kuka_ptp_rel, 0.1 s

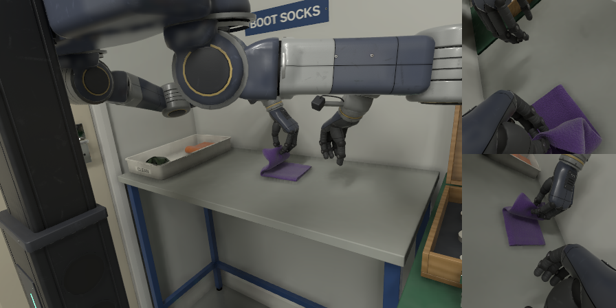R joints 58 84 -98 90 100 -48 -27, 522 -199 102, 0 1 -100, 61 79 0, 45, tips 15 17 124, 21 76 125, 4 77 125, -13 77 122, -28 79 109. L joints 5 74 -67 43 79 -80 -53, 594 14 81, -1 27 -96, -7 96 27, 3, tips 14 -37 125, 21 -55 126, 4 -54 125, -12 -48 122, -27 -50 110. Torso joints 606. Base. Camera -247 -522 384, 71 64 -29, 64 -76 -11

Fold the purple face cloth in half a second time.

R: PTP_REL {A1 -0.01, A2 -0.02, A3 0.01, A4 -0.05, A5 0.03, A6 -0.02, A7 -0.05}
L: PTP_REL {A1 -1.38, A2 -0.23, A3 0.06, A4 -1.34, A5 -0.28, A6 0.76, A7 -0.07}
L: GRIP(0.0)
